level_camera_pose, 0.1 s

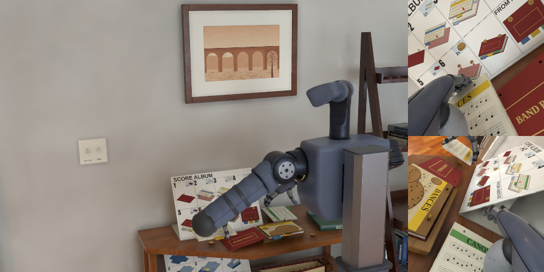R 366 808 2098, -6 100 -7, -99 -7 -15, 96, tips 15 -34 109, 21 127 109, 4 128 110, -12 128 107, -29 120 89. L 51 822 1860, -6 100 7, 33 8 -94, 96, tips 16 27 114, 21 -114 119, 4 -113 122, -12 -114 117, -28 -106 101. Base. Camera 886, -1 20 98, 100 3 0
R591702774494600493401493485096t500500500i500500500m500500500r500500500l500500500 L513706715494600507533508406096t500500500i500500500m500500500r500500500l500500500 B500500500

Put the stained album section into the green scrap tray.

R594700766494600494400494507096i500501500l499502497 L513705715494600507533509406096t499498501i500511504m500508502r500502501
